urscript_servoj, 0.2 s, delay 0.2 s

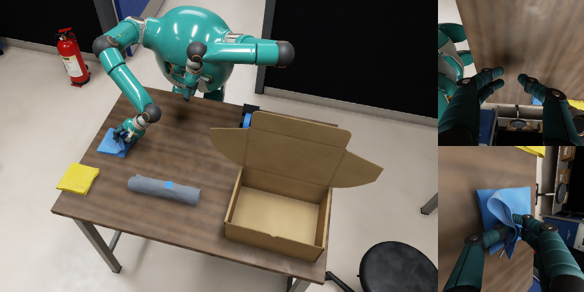R joints 145 30 -121 80 -76 94 -25, 568 -135 39, 11 -65 -75, -3 -76 65, 0, tips 0 -5 142, 12 7 144, -12 6 145. L joints 149 77 -87 122 -51 81 75, 377 106 174, -4 -20 -98, 100 -1 -4, 23, tips 0 21 146, 12 -20 147, -12 -19 147. Torso joints 350. Base. Camera 1321 470 1184, -58 -15 -80, -25 97 1
servoj([2.5346, 0.5301, -2.1086, 1.3936, -1.3215, 1.6364, -0.4346]) # right
rq_move(255) # right
set_thumb([0.000, -0.005, 0.142]) # right
set_index([0.012, 0.007, 0.144]) # right
set_middle([-0.012, 0.006, 0.145]) # right
servoj([2.6069, 1.3393, -1.5168, 2.1208, -0.8934, 1.4169, 1.3084]) # left
rq_move(209) # left
set_thumb([0.000, 0.021, 0.146]) # left
set_index([0.012, -0.020, 0.147]) # left
set_middle([-0.012, -0.019, 0.147]) # left
set_torso([0.350])
set_base([0.000, 0.000, 0.0000])

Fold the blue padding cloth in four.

servoj([2.5278, 0.5116, -2.1039, 1.3652, -1.3081, 1.6497, -0.4274]) # right
set_thumb([0.000, 0.013, 0.132]) # right
set_index([0.012, -0.008, 0.137]) # right
set_middle([-0.012, -0.009, 0.137]) # right
set_index([0.012, -0.019, 0.147]) # left
set_middle([-0.012, -0.019, 0.146]) # left
